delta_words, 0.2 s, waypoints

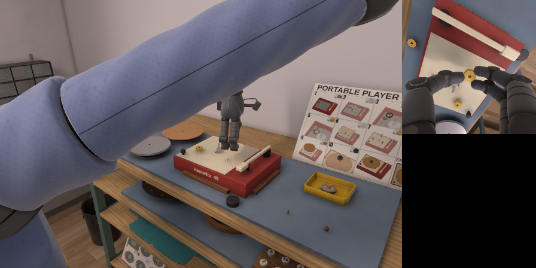R 91 392 829, 0 100 0, -31 0 -95, 14, tips 0 -20 158, 15 18 161, -15 15 160. Base. Camera 506, -1 39 92, 100 3 0

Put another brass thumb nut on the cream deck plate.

R left 22 down 26 near 11 cw 7 close 14t500505498i500494497m500497499 B500501500
